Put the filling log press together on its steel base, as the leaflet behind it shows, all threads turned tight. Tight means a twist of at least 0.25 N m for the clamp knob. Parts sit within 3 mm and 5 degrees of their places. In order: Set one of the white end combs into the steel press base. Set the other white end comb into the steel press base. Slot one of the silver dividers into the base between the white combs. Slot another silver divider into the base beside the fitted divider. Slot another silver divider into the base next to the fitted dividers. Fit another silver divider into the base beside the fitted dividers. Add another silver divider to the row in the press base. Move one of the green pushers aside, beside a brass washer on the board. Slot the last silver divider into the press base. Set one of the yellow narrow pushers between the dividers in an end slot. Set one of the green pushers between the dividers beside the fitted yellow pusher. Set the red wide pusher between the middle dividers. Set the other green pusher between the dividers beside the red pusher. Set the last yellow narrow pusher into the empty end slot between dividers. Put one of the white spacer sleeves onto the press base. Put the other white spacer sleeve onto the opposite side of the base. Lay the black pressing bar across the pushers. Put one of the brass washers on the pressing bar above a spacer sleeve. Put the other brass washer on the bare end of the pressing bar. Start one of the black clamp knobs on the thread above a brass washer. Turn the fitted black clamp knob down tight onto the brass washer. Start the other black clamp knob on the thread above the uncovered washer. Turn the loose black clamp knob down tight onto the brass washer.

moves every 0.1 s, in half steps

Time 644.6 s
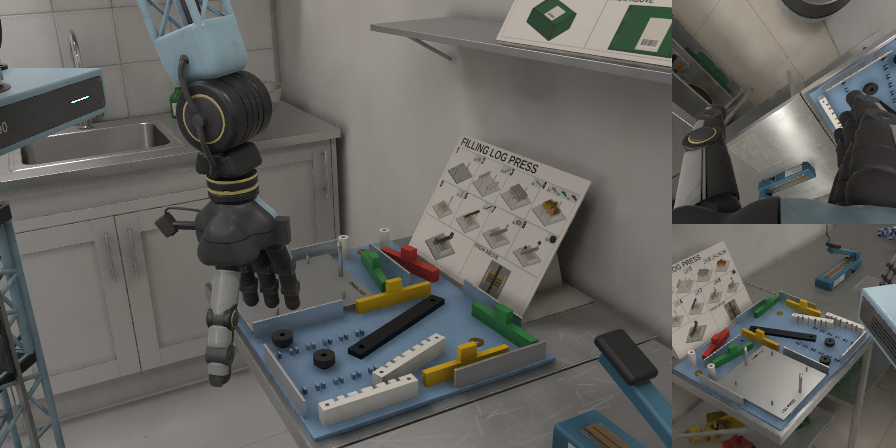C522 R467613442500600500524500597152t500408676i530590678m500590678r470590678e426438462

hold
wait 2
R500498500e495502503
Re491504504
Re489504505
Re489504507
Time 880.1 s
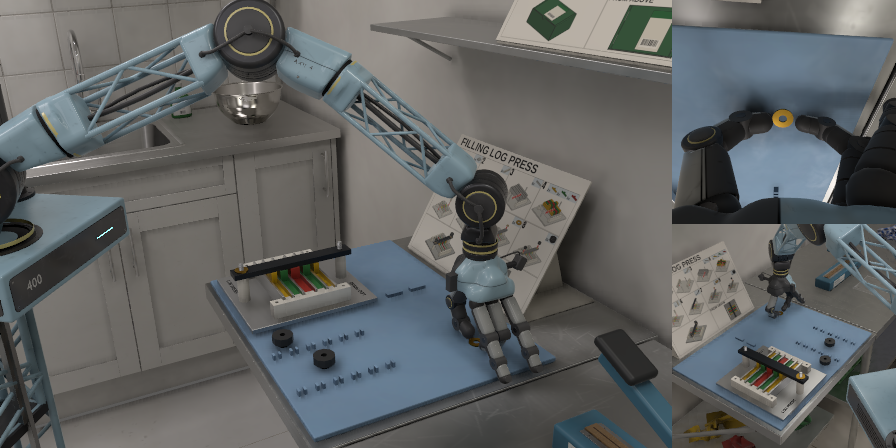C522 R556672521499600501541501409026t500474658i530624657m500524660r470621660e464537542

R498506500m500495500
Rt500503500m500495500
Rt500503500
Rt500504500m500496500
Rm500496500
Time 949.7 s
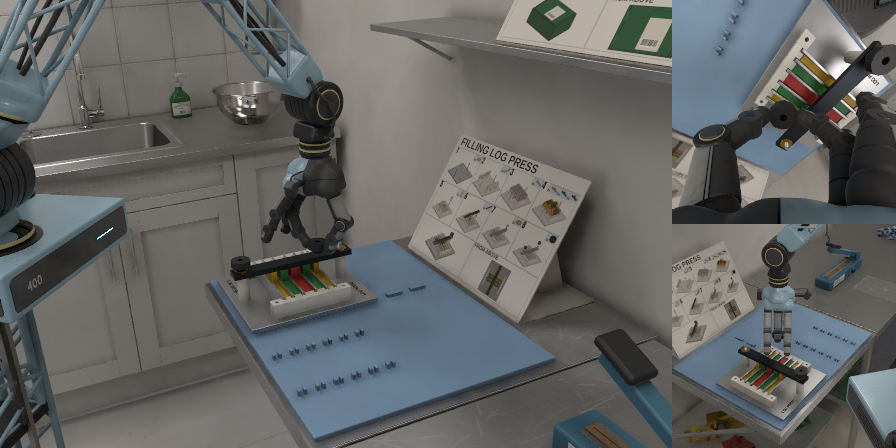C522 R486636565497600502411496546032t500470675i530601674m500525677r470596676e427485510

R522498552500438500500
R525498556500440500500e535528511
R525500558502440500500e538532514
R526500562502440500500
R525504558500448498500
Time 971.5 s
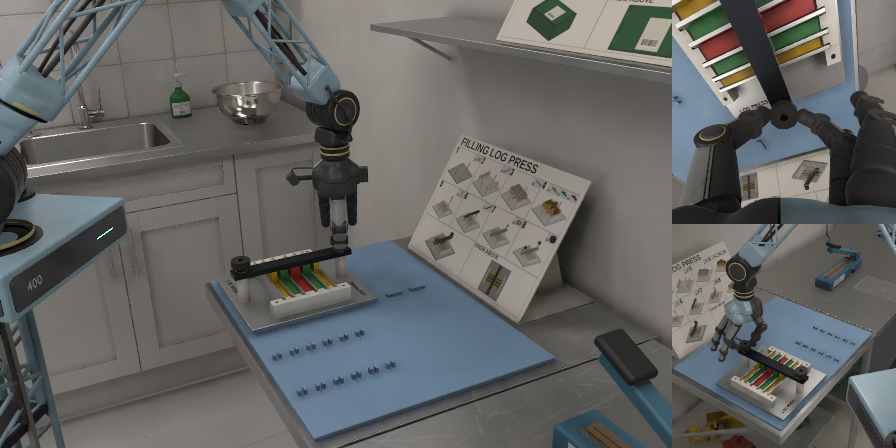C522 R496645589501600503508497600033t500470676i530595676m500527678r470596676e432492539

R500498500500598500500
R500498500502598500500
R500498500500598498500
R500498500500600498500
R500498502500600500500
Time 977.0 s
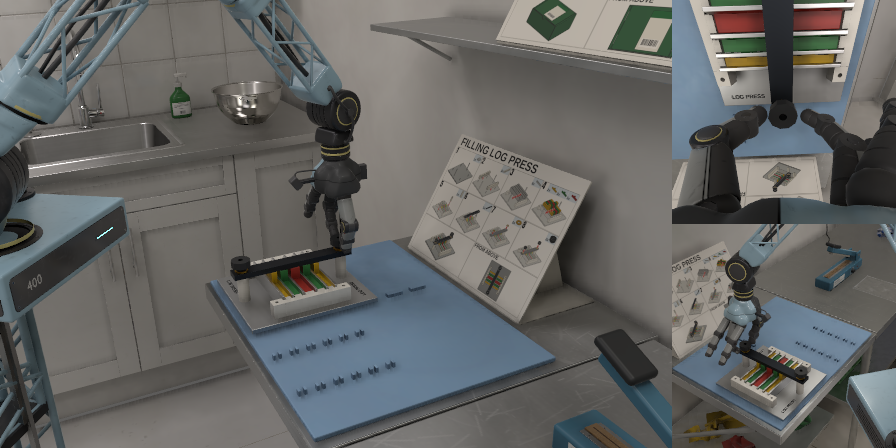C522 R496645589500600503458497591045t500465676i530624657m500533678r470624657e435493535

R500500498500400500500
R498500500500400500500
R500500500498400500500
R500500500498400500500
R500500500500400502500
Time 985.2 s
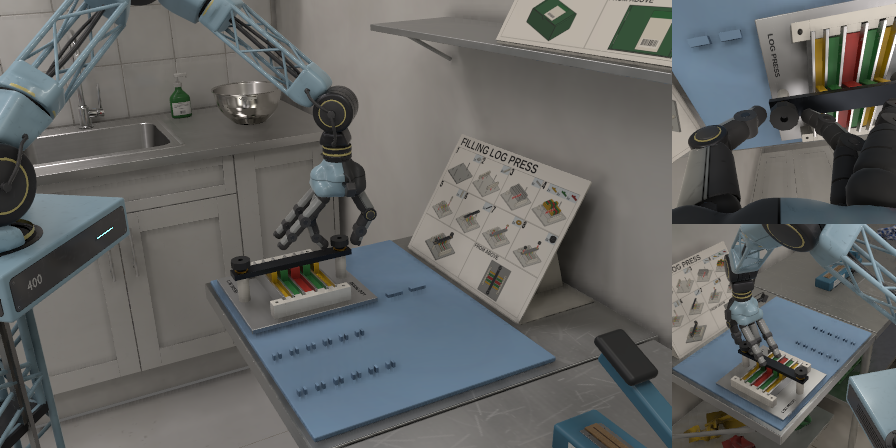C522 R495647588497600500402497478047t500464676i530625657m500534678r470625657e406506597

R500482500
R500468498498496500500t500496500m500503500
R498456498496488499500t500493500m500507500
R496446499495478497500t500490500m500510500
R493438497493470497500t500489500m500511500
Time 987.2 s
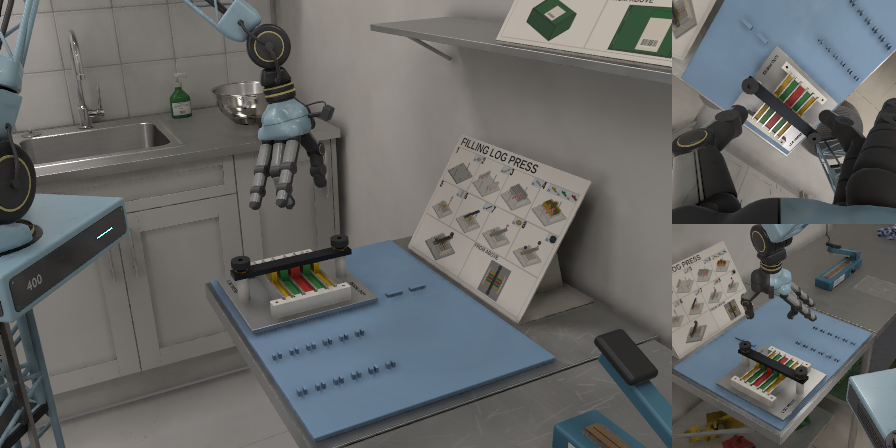C522 R479613573518598491454500411099t500438676i530625657m500560678r470625657e376474570

hold
hold
hold
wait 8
R500498500
hold
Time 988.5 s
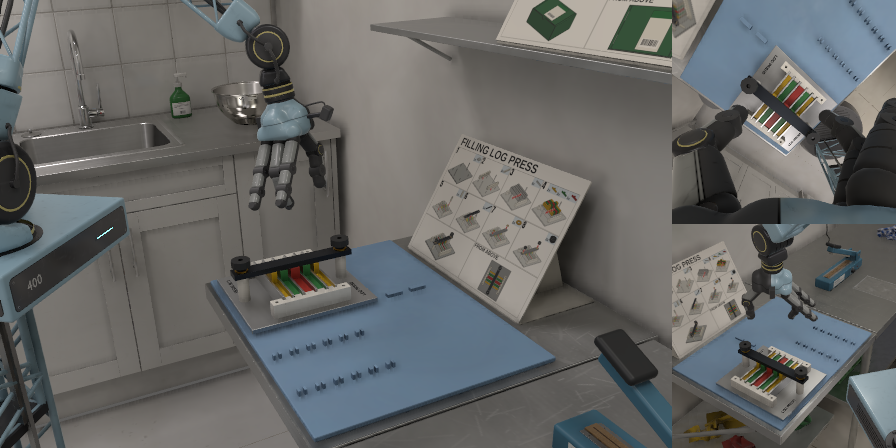C522 R479612573518598491454500411099t500438676i530625657m500560678r470625657e375474570

hold
hold
hold
hold
hold
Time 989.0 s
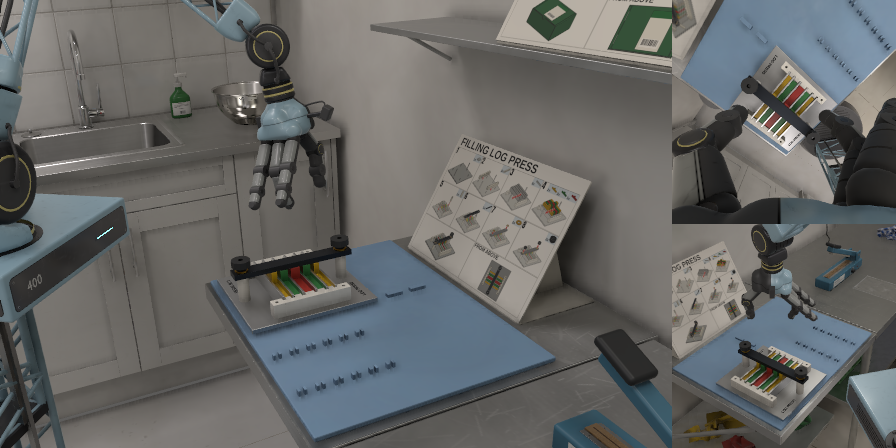C522 R479612573518598491454500411099t500438676i530625657m500560678r470625657e375474570

hold
hold
hold
hold
hold
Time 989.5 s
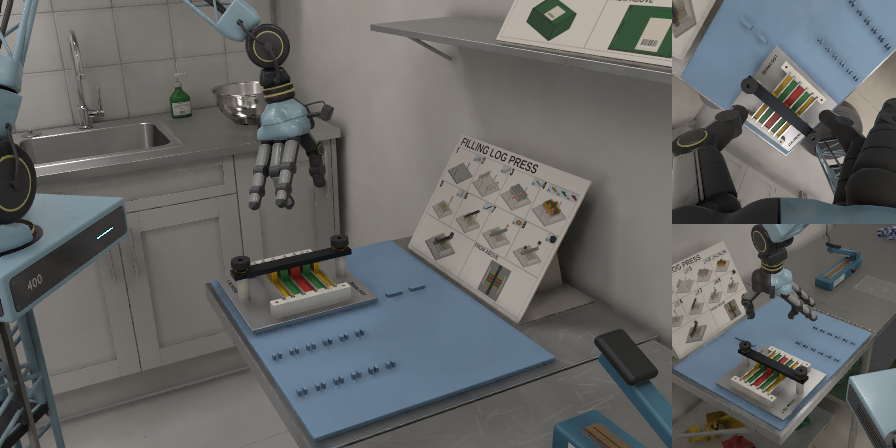C522 R479612573518598491454500411099t500438676i530625657m500560678r470625657e375474570

done
